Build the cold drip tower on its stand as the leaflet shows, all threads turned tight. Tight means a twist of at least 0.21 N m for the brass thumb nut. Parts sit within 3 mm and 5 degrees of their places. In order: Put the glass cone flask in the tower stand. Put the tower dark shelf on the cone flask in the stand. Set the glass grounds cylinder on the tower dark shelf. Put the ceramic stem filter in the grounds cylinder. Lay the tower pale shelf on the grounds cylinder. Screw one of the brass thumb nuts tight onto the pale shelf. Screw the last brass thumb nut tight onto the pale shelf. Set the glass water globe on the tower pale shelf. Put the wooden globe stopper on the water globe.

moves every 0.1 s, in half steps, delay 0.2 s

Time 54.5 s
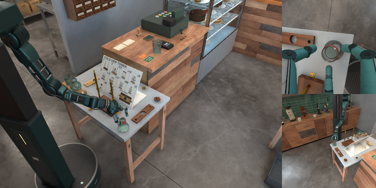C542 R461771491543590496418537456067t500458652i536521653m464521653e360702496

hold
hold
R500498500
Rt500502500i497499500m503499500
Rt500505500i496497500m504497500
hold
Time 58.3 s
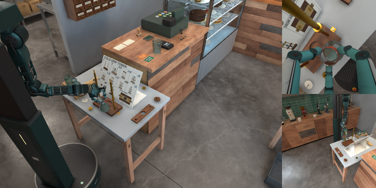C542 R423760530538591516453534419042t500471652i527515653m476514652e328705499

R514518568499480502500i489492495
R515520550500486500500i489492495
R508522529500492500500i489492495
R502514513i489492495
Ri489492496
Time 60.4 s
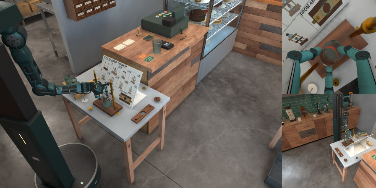C542 R425770547534592522467533411041t500471652i526515652m475514652e339705501

Rt500502499i497498499m502499499
R501502498t500499500i501500500m499500500
Rt500499500i501501500m499501500
R500498500t500498500i502501500m499501500
R498486499t500498500i502501500m498501500
R495472496t500494500i505503500m495503500
R493456494t500489500i509505500m489506500
R491450493t500485500i513508500m486508500
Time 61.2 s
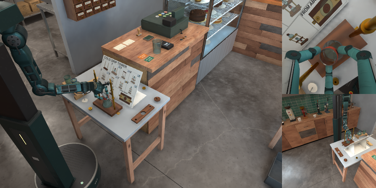C542 R425768547533592521467533411048t500468652i529517652m473516652e339705501

R486460490501496496500t500482500i516509500m484509500
R482476482500492492500t500483500i516509500m485509500
R475490472502488486500i510506500
R464500465503484482500
R455512460504482480500
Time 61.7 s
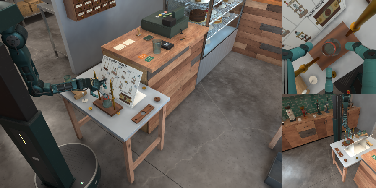C542 R422758544536590523472534410092t500445653i547527653m454527653e333705499

R450522463502482480500
R439538466497482482500
R430548469494484484500
R434552477498484485500
R446550484503482484500
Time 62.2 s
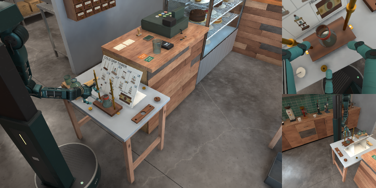C542 R408764534547583530493538408099t500442653i550529653m450529653e319704499

R459546490505482483500
R468540495509482484500
R480530498508486488500
R488520499507490491500
R492510500504494495500
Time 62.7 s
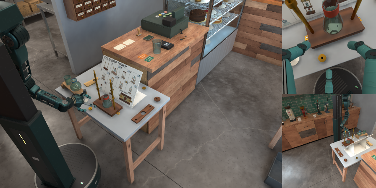C542 R396776532553574542513542410099t500442653i550529653m450529653e314703505

hold
hold
hold
B500500497
B500500488
B500500474
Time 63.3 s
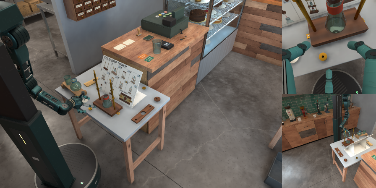C542 R395777532554571545517543412099t500442653i550529653m450529653e317703506

B500500460
B500500448
R502500499 B500500438
B500500431
R501500498 B500500425
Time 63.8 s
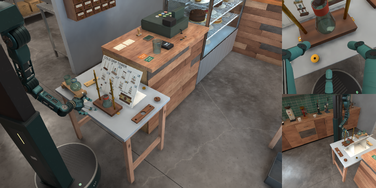C542 R400777525558571539508543410099t500442653i550529653m450529653e320703507

B500500423
B500500422
B500500425
B500500429
B501500437
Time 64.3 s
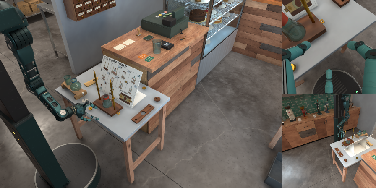C542 R409777504567571522483543411099t500442653i550529653m450529653e328703508

B501500446
B500500458
B499500470
R499500502 B500500484
B503500491
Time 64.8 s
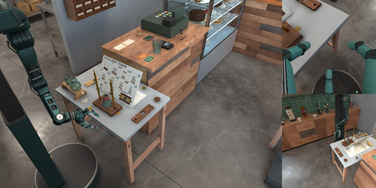C542 R413777486570571507464543417099t500442653i550529653m450529653e334703509

B512500484
B525499467
B538498450
B547498439
B551497434
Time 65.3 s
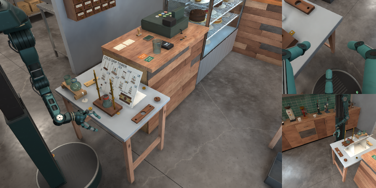C542 R416777483571571502459544420099t500442653i550529653m450529653e340703511

R502502499 B551497432
B547497437
B539498448
B528499463
B514499481
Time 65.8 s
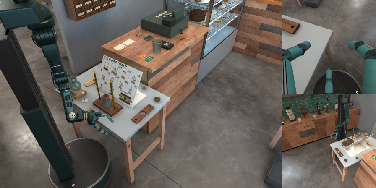C542 R437778476569571485441543432099t500442653i550529653m450529653e368703521

hold
R496496501
hold
hold
hold
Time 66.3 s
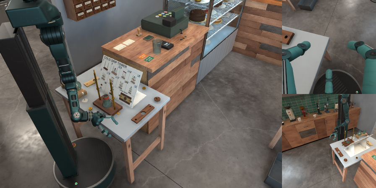C542 R442777473567571481436543436099t500442653i550529653m450529653e377703523

hold
hold
hold
R500498500
R512496508505502506500
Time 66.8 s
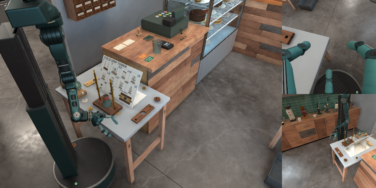C542 R443778473567571481436543436099t500442653i550529653m450529653e377703523

R527494516511502513500
R541488524515504519500
R549484531518506524500
R560482538519506526500
R571482543517508528500
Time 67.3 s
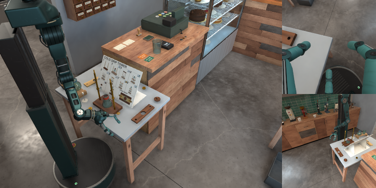C542 R447776476561578484431542440099t500442653i550529653m450529653e372703522

R581484552514508525500
R587486558512506522500
R586492562509504519500
R586494564508504517500
R581494567508504517500
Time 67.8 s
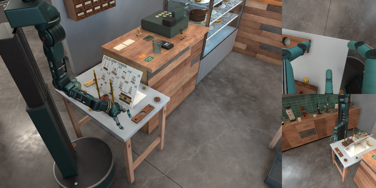C542 R466773488540591493419531450099t500442653i550529653m450529653e371705509

R580492569509506519500
R575494572510508524500
R570494574511512526500
R564494575509514527500
R555492570506512529500
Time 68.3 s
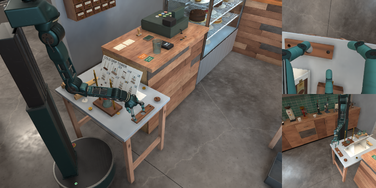C542 R487771506523597497412519456099t500442653i550529653m450529653e394705503

R542492556502510523500
R528494539500508515500
R513498520500506506500
R505498506501502502500
hold
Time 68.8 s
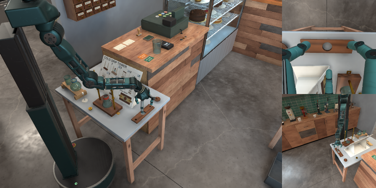C542 R499770522501600500406501465099t500442653i550529653m450529653e418698508

hold
R498500499
hold
R500506500
R500518500e500518500
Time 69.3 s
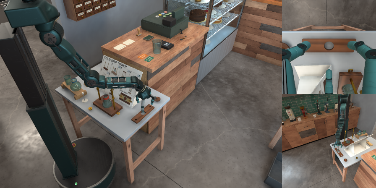C542 R500769523500600500406500466099t500442653i550529653m450529653e419697509

R500534500e500536500
R498546499e498546499
R500548500e500544500
R500542500e500544500
R500526500e498534499
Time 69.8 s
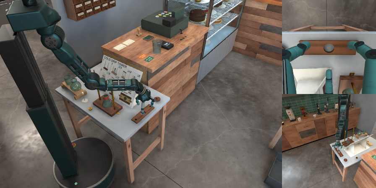C542 R500776523500600500406500466099t500442653i550529653m450529653e419703509

Re498516499
hold
R500500500
hold
hold
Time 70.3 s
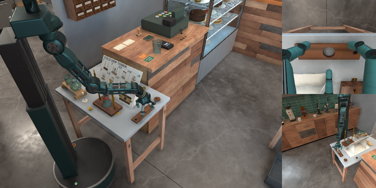C542 R500782523500600500406500466099t500442653i550529653m450529653e419710509

R502524501
R502546501
R500550500
R500538500
R498522499
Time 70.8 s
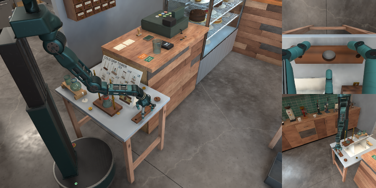C542 R500788523500600500406500466099t500442653i550529653m450529653e421709509

R500508500
hold
hold
hold
hold
Rt500505500i496498500m504498500
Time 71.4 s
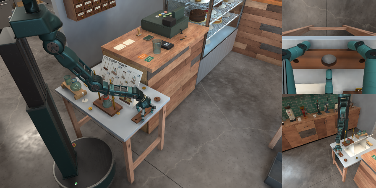C542 R500792523500600500406500466099t500442653i550529652m450529652e424707509

hold
Rt500505500i496497500
Rt500504500i496497500m504497500
Rt500504500i496497500m504497500
Rt500504500i496497500m504497500
Rt500505500i496497500m504497500
Rt500505500i496497500m504497500
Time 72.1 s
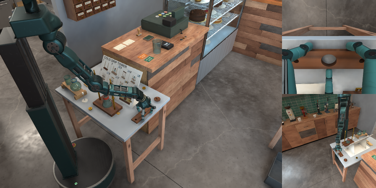C542 R500792523500600500406500466088t500449653i546527652m454527652e424707509

Rt500505500i496497500m504497500
Rt500505500i496498500m501500500
Rt500499500i496498500
Rt500499500i496498500
Ri496498500
Ri496498500
Ri496498500
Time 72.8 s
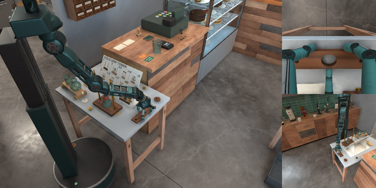C542 R500792523500600500406500466078t500454653i540523652m456525652e424707509

Ri496498500
Ri496498500
Ri496498500
Ri496497500
Rt500503500m504498500
Rt500510498i488493497m513493498
Rt500517496i480489494m521488496
Rt500517496i479488493m523487495
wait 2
Rt500509497
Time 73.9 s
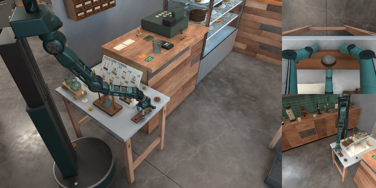C542 R500792523500600500406500466066t500462651i532518651m456525652e424707509

Ri486492495
R500492500
R500476500
R499466498500496500500
R496468493500490500500
R492474485500480500500
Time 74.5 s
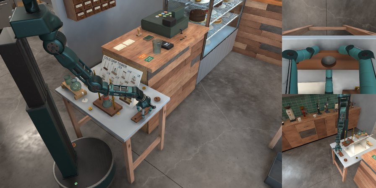C542 R500790523500600500406500466064t500465650i530517651m455526653e422708509

R490480478500470500500
R486486475500466500500
R487490473500464500500
R487490471500462500500
R486492471499462502500
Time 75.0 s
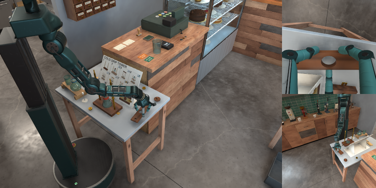C542 R497784519500600500415500448064t500465650i530517650m455526653e418710506

R485494473500462500500
R487494473500462500500
R487496473500462500500
R487496471500462500500
R486496471499462502500
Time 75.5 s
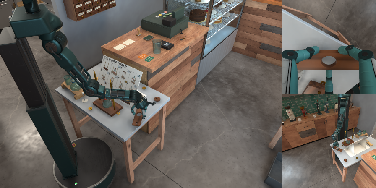C542 R494782512500600500437500422064t500465650i530517650m455526653e418710502

R485496473499462502500
R486498475500462500500
R488498476500462500500
R488498476499462502500
R487498480499462502500
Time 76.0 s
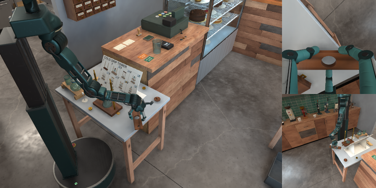C542 R490781504501600500468500405064t500465650i530517650m455526653e420709498

R489498480499464502500
R490498483500464500500
R490500485500462500500
R490500485499462502500
R490498485499462502500
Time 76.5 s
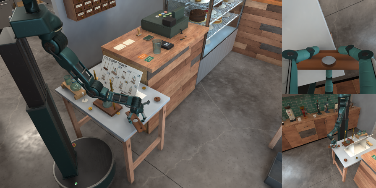C542 R487781499500600500502500400064t500465650i529517650m455526653e425706495

R492500485500462500500
R491500487500462500500
R493500490499464502500
R492500491499464502500
R492502491499462502500
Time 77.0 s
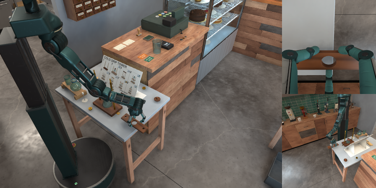C542 R485781495500600500537500407064t500465650i529517650m455526653e430703493

R492502491500462500500
R494502492500462500500
R494500492500462500500
R493500494500462500500
R493502496499462502500
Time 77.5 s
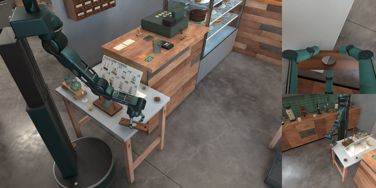C542 R483782493500600500566500425064t500465650i529517650m455526653e434699493

R497502497498464501500
R497502497498464499500
R495502496500462500500
R495502496500462500500
R496502499500462500500
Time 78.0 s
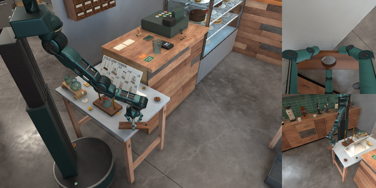C542 R481782491500600500588500452064t500465650i529517650m455526653e438697494

R496504499500462500500
R496504499500462500500
R496504501500462500500
R496504501498462499500
R498502501498464499500
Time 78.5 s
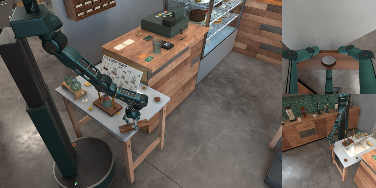C542 R480783491500600500599500485064t500465650i529517650m455526653e439696496

R498502501500464500500
R498502501500462500500
R498504501500462500500
R497502503500462500500
R497502503498462499500
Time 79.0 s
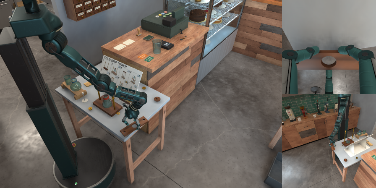C542 R479784491500600500598500520064t500465650i529517650m455526653e437698499

R498502501498462499500
R499502504500464500500
R501500504500464500500
R499500504500462500500
R501500504500462500500
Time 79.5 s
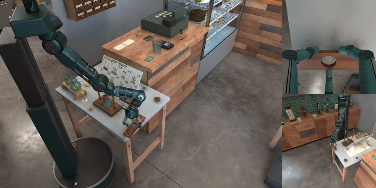C542 R479785492500600500585500552064t500465650i529517650m455526653e433701503

R498502506500462500500
R500500506498462499500
R498500506500462500500
R500500506500462500500
R500500506500464500500
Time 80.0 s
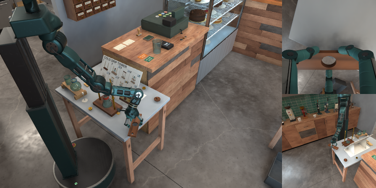C542 R479785493500600500562501578064t500465650i529517650m455526653e428705505

R503498505501472498500
R501498502501486498500
R500500500
hold
hold
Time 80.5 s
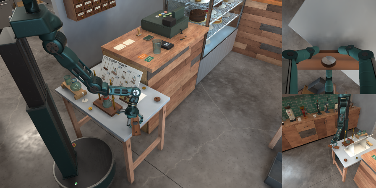C542 R479785494500600500539500592064t500465650i529517650m455526653e423708507

R501498502500484500500
R502498507500468500500
R500498508500462500500
R502498509500462500500
R502498509500462500500
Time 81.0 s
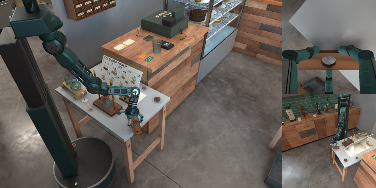C542 R479785495500600500529500596064t500465650i529517650m455526653e421709507

R504498509500462500500
R504496509500462500500
R503496511501462498500
R503496511501462498500
R503498511500464500500
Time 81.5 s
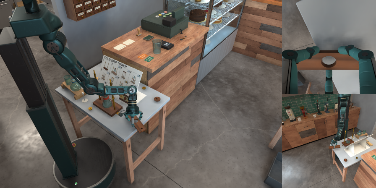C542 R480784497499600500494500600064t500465650i529517650m455526653e415711508

R505496512500464500500
R505496512500462500500
R505494512501462498500
R505494512501462498500
R504496514500462500500
